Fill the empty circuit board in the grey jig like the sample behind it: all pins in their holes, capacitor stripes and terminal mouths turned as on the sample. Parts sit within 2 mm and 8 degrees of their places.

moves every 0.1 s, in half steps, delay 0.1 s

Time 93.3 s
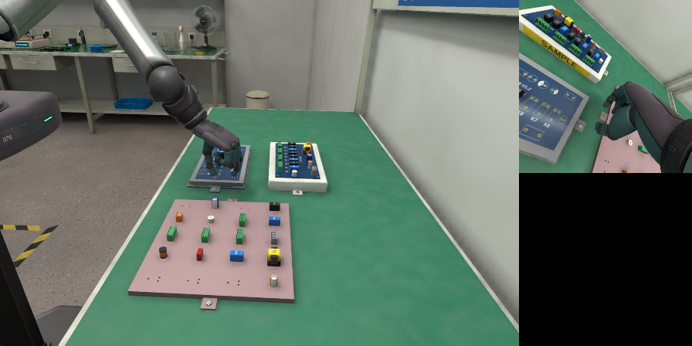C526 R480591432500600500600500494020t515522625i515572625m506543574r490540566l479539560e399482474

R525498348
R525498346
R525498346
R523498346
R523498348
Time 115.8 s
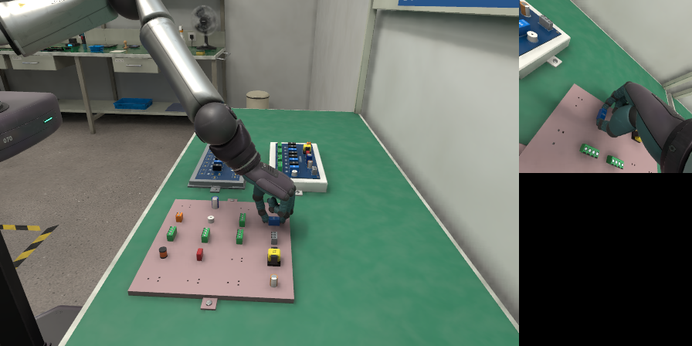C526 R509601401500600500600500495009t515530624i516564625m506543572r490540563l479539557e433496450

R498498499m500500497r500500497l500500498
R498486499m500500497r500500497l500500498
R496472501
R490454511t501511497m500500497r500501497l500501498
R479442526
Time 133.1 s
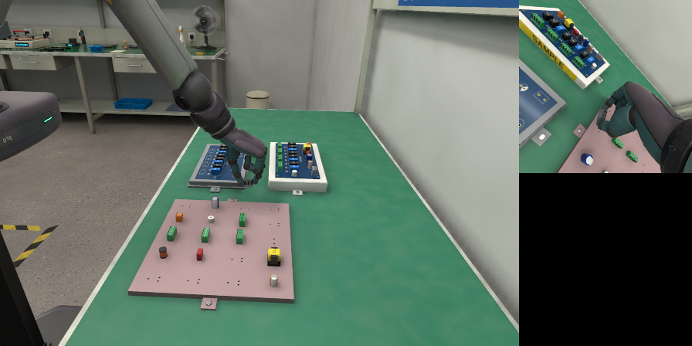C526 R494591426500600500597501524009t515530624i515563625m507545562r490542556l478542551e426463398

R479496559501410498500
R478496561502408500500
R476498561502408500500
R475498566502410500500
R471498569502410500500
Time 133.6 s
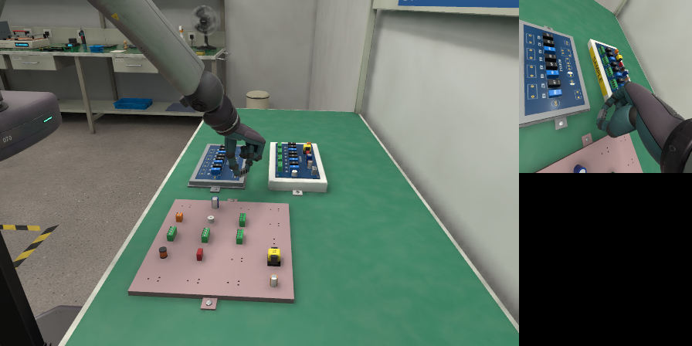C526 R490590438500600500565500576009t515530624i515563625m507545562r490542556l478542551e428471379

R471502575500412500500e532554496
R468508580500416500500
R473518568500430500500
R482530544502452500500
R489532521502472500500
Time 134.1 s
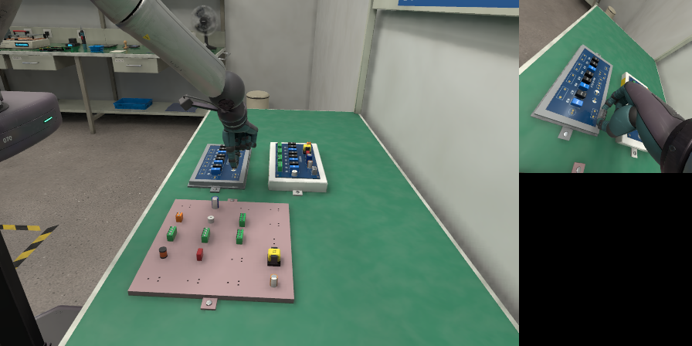C526 R485592452500600500515500599009t515530624i515563625m507545562r490542556l478542551e434482378

R495528505
R497518503
R498510500
R498506500
hold
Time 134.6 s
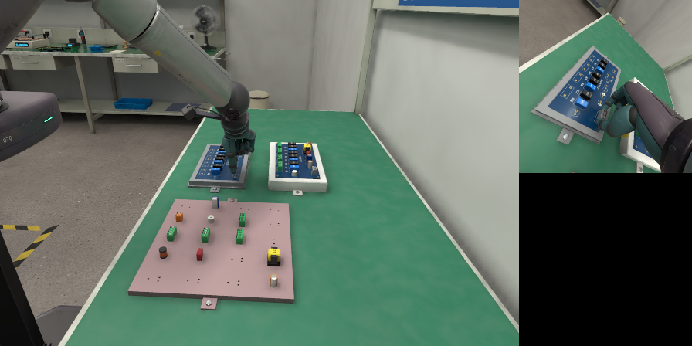C526 R484596454500600500506500600009t515530624i515563625m507545562r490542556l478542551e438488378

hold
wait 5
R499500496
R501502496
R503504495
hold
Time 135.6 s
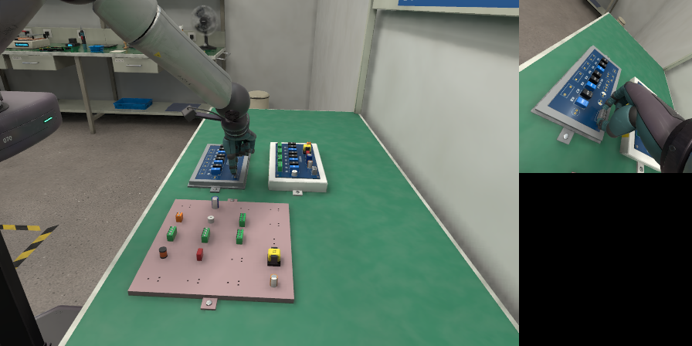C526 R485597454500600500507499600009t515530624i515563625m507545562r490542556l478542551e438489378

R500504498
R498504499
R498506499
R498506499
hold
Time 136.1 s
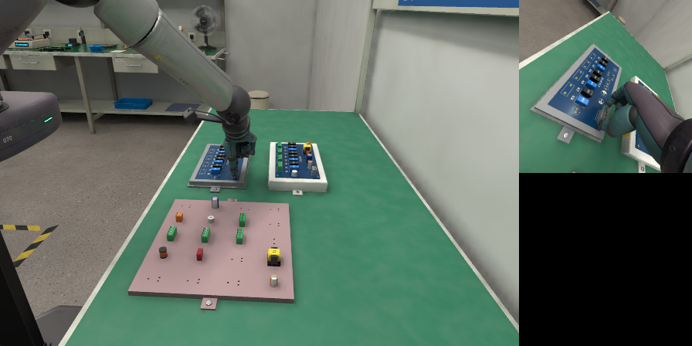C526 R485598454500600500507500600009t515530624i515563625m507545562r490542556l478542551e438490378

hold
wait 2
R498504499t501516495i503483494m500500501r500501500
R498508499t502521493i504479492
R498510499
R498510499t502522493i503478492
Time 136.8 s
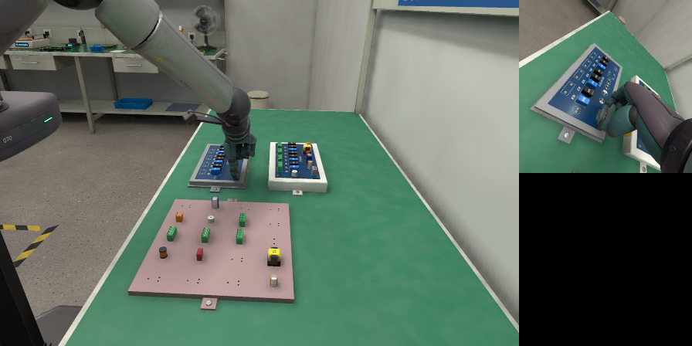C526 R485599454501600501507499600008t515531624i516562625m507545563r490543556l478542551e438490378

R498510499
Rm500500499
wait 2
R498504499t501511497i502489497
R498500499t500501500i500500501m500500501
R498498499t500498500i500502500
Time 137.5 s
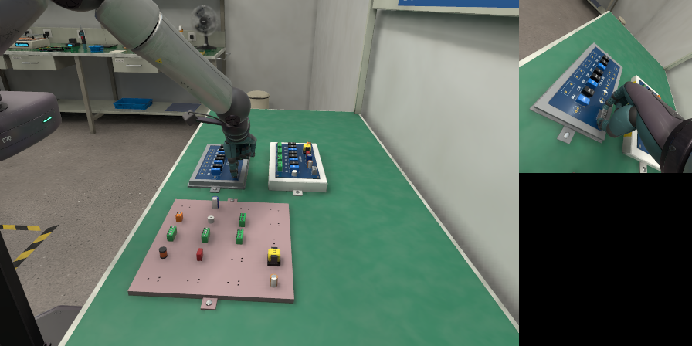C526 R485599454501600501507499600008t515531624i515563625m507545562r490543556l478542551e439491378

R498496499t500496500i500504500
R498484499t500496500i500503499
R497470497500502500500
R491456488500512500500i500502500m500499504r500499504l500499501
R486448475500528500500m499498507l501497503
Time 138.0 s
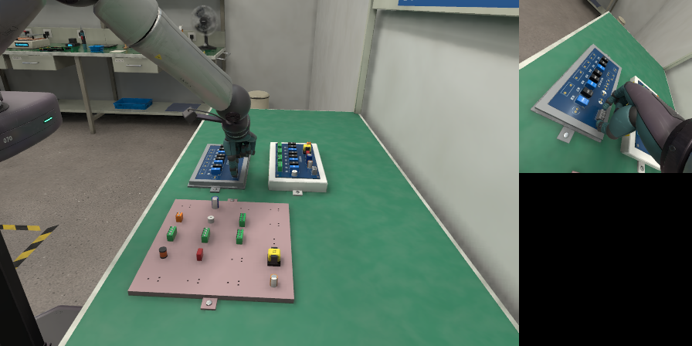C526 R485596453500600500508500600015t515526624i515567625m507545564r490542557l478542552e437488378

R476458459500548500500t500499500m499498508r500497504l500499504
R471472447500566500500m500500502r500499505l500499503
R468488444500578500500m500500502r500499505l500500502
R470496443500584500500m500500502r500500504l501500502
R471498447500586500500m500499503
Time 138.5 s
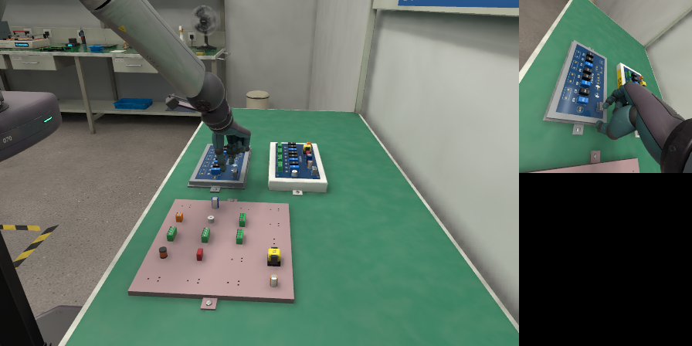C526 R480591445500600500543500590015t515525624i515569625m506543571r490540564l478539556e430476375

R473498449500586500500m500500502r500500501l500500502
R474498451500584500500m500501502l500500502
R474498453498584500500
R475498455498584500500e486460563
R475498457498584499500
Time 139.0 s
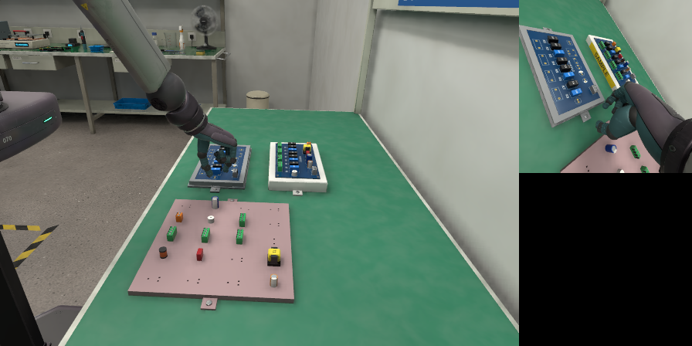C526 R475591436500600501586500551016t515525624i515569625m506543574r490540566l478540559e424465381

R477500456498586499500l501499501
R477500456498586500500
R478500458498586500500
R476498459498584500500e499490556
R476498461500584500500
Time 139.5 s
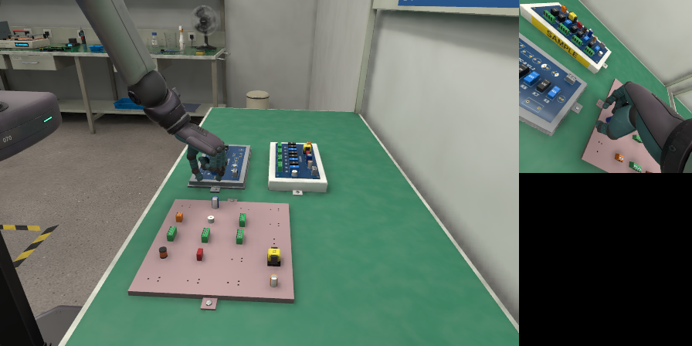C526 R471591427500600500600500494016t515525624i515569625m506544574r490540566l479539560e422460393

R476498459500584500500
R476500459500584500500
R476500459498584500500
R476500459498586500500
R473500457498586500500
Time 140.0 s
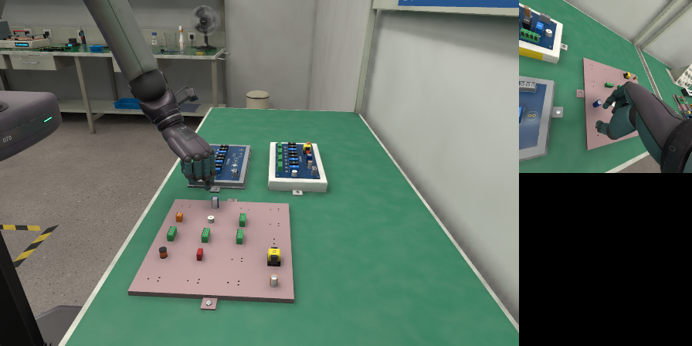C526 R467591419501600500580500441016t515525624i515569625m506544574r490540566l479539560e423459401

R473500455500584502500
R472500453500584502500
R469500450500584502500
R469504448500584500500
R471514449500578500500
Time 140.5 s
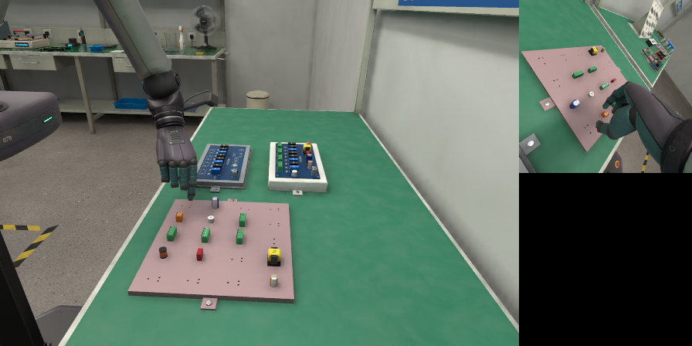C526 R462591410500600500534500406016t515525624i515569625m506544574r490540566l479539560e425461402

R475524457500568500500
R482528469500550500500
R490524484500532500500
R494518493
R497512497500508500500
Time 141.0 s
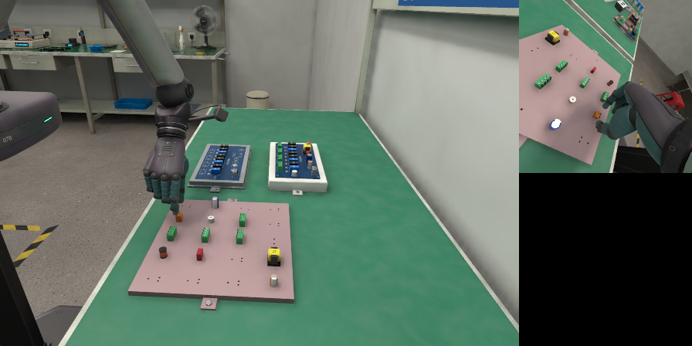C526 R458596404500600500495500400016t515525624i515569625m506544574r490540566l479539560e429467399

hold
hold
hold
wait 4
R501512498t500504500i500495500
R503526497
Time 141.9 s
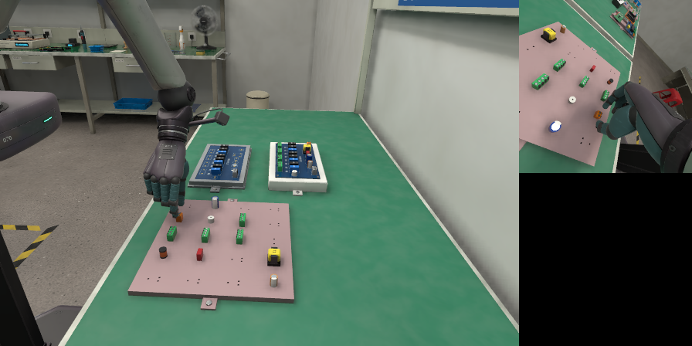C526 R458597403500600500494500400016t515525624i515569625m506544574r490540566l479539560e430467399

R503528495t500504500i500495500
R501520498t500504500i500495500
Ri500495500
R498502499t500503500i500495500
Rt500504500i501494500
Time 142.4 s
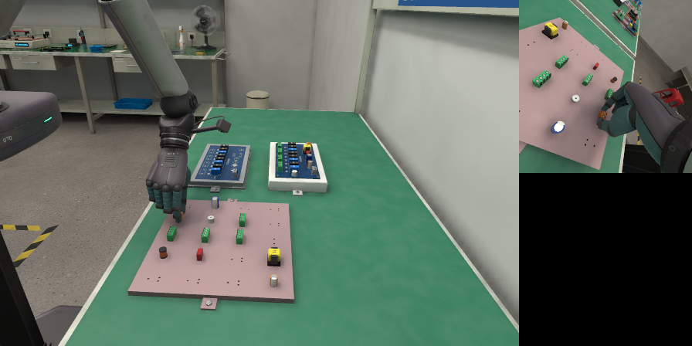C526 R459601403500600500494500400006t515531624i515560626m506544574r490540566l479539560e432471400

Ri500499500
Rt500502499i501495498
Rt500505498i501491497m500500498r500500498l500501498
Rt501510497i502487496m500500497r500500497l500500497
Rt501511497i502488496m500500497r500500497l501500497
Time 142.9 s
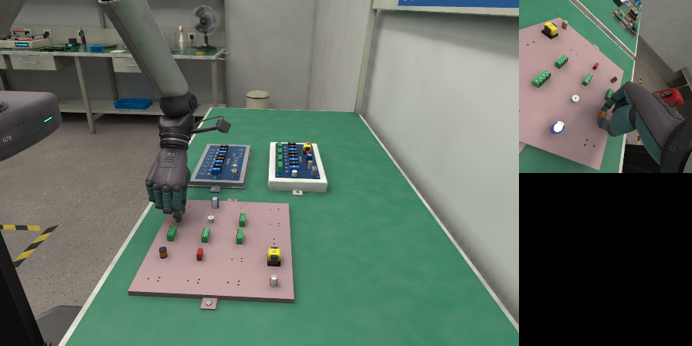C526 R459601403500600500494500400004t515532624i516558626m506544573r490540565l479539559e433471400

Rt501511497m500500497r500500497l501500497
Rm500500497r500500497
Rm500500497r500500497l500500498
Rm500500497r500500497l500500498
R498492500
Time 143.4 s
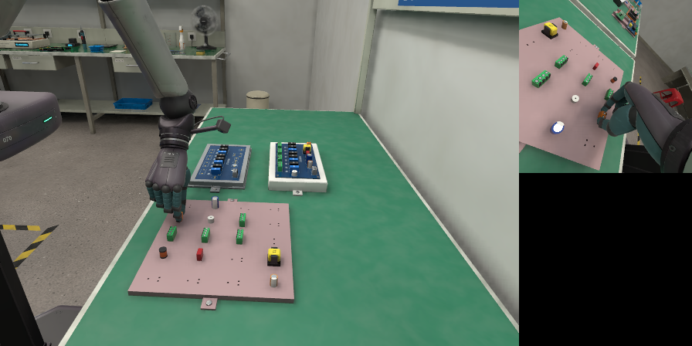C526 R459601403500600500494500400003t515533624i516558626m507544568r490540560l479539555e433471400

R498480500m500500497r500501498l500501498
R500462508500492500500
R505446521500482500500t502511497m500500497r500501498l500501498
R513444544500464500500
R520454573500444500500
